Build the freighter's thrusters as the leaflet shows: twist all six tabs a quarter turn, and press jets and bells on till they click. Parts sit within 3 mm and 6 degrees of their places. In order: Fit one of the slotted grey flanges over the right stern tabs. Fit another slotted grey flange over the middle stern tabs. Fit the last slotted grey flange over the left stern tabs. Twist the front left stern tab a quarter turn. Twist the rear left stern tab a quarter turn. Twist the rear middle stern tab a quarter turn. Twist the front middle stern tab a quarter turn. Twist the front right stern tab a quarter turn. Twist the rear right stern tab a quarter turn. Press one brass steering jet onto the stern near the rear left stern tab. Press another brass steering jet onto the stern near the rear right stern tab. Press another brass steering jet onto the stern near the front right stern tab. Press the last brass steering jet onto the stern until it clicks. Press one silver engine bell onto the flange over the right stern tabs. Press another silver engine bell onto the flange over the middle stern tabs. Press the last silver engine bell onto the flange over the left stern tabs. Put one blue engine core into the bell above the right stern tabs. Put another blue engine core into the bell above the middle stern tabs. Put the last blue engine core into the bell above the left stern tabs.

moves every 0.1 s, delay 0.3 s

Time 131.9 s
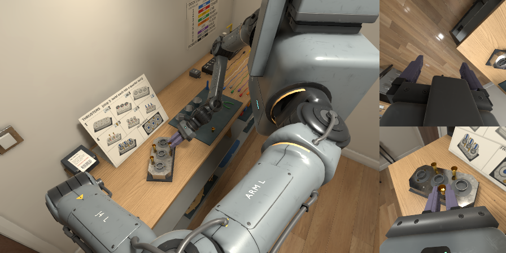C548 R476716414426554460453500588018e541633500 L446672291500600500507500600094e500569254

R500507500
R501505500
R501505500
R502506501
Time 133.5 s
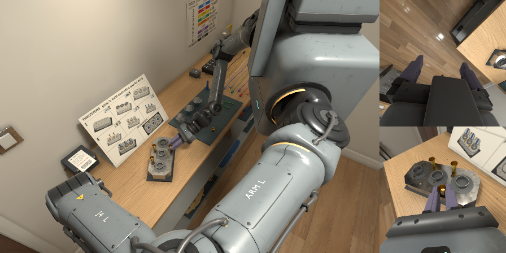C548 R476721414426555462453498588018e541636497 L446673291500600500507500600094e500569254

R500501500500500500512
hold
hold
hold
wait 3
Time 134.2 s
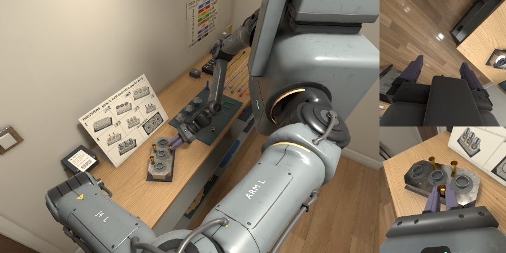C548 R476721414426555462453498588023e541636497 L446672291500600500507500600094e500569254

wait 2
R501495501
R503489502500500500504
R511484508
R521482514500500499500
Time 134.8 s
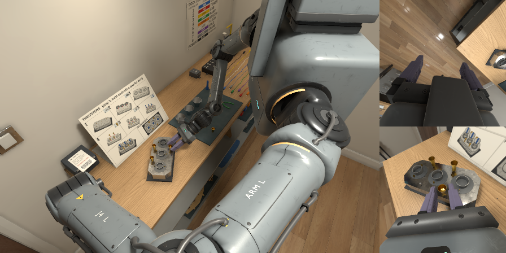C548 R476721414426555462453498588030e541635498 L446672291500600500507500600094e500569254

R535485523501501497500e517479522
R545489529501501497500e522477523
R550494532501501497500
R552498533501501496500
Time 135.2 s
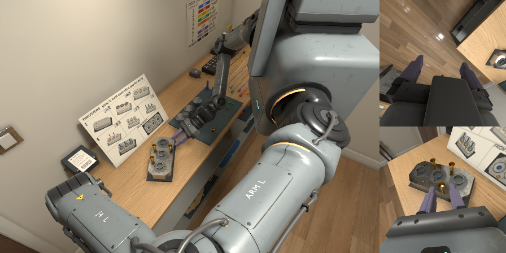C548 R483714418426556462453498588034e544631503 L446672291500600500507500600094e500569254

R552501534501501496500
R552504534501501496500
R551509533501501497500
R549513532501501497500
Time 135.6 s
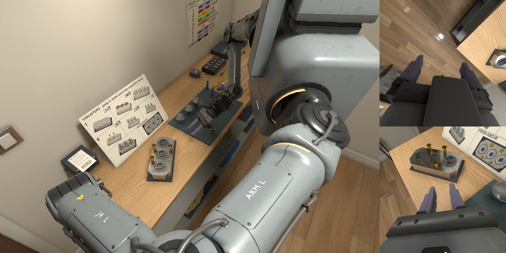C548 R507712435430562465455499589034e558618514 L446672291500600500507500600094e500569254

R542517527501501497500
R532519521501500498500
R519517512501500499500
R509512505
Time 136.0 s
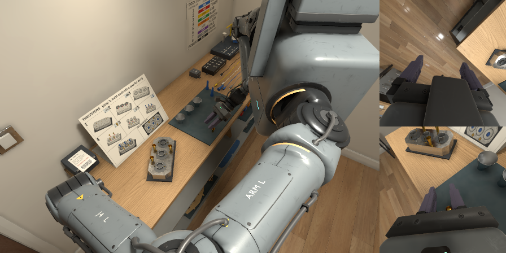C548 R526716447432565467456500590034e565614516 L446672291500600500507500600094e500569254

R502506501
hold
hold
hold
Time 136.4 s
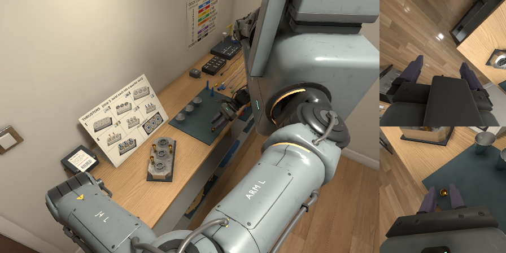C548 R534723452433566467456499590034e567616515 L446672291500600500507500600094e500569254

R500504500500500499500e496503498
R500509500
R499514500
R501517500500501499492
R501514500
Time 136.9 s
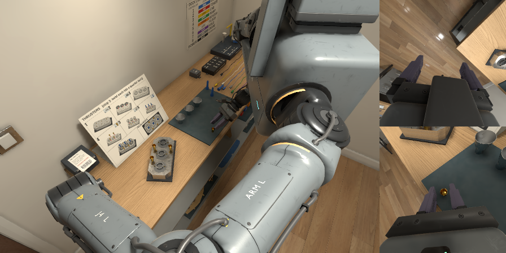C548 R534724452433567467456500590034e566617515 L446672291500600500507500600094e500569254

R500509500
hold
hold
R500500500500500500474
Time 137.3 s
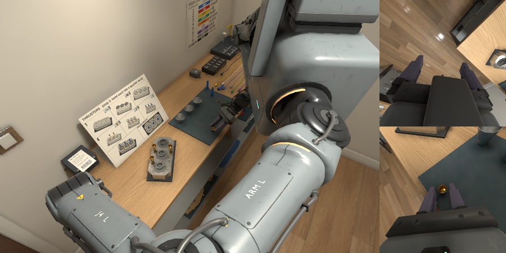C548 R534730452433567468457500590034e566621513 L446672291500600500507500600094e500569254

hold
hold
hold
hold
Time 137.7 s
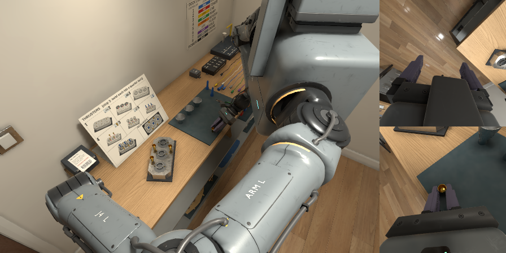C548 R534731452433567468457500590019e566622512 L446672291500600500507500600094e500569254

hold
R499495500
R498488498
R491480492
R483475484500499500500
R472473474
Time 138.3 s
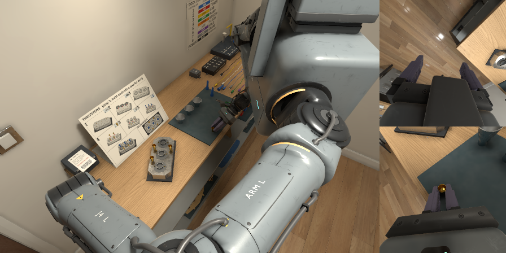C548 R533729452433567468457500590018e566621513 L446672291500600500507500600094e500569254

R465475466
R460479461499499500500
R458485460e478513492
R457491459500499500500
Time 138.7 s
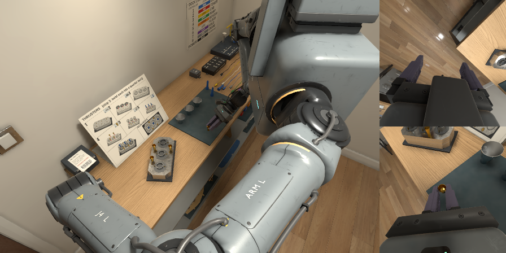C548 R522717441434568468456500590018e563616515 L446673291500600500507500600094e500569254

R456496458500498500500
R456499458
R456500458500499500500
R456500457
